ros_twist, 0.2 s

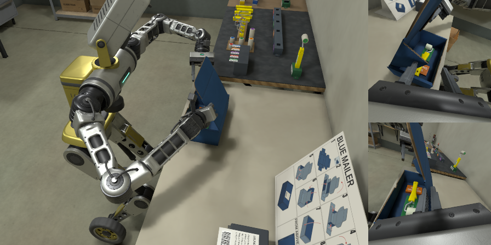R 444 -11 947, 19 95 -26, 86 -3 51, 7. L 380 201 932, 13 -81 -57, -99 -15 -1, 60. Base. Camera 544 -899 1658, -16 73 -66, 98 21 -1

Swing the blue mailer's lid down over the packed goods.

right_twist: {linear: {x: -0.070, y: 0.001, z: -0.051}, angular: {x: -0.03, y: -0.85, z: 0.03}}
right_gripper: {position: 0.000}
left_twist: {linear: {x: -0.057, y: 0.008, z: -0.080}, angular: {x: 0.00, y: 0.00, z: 0.00}}
left_gripper: {position: 0.060}
cmd_vel: {linear: {x: 0.000, y: 0.000}, angular: {z: 0.00}}
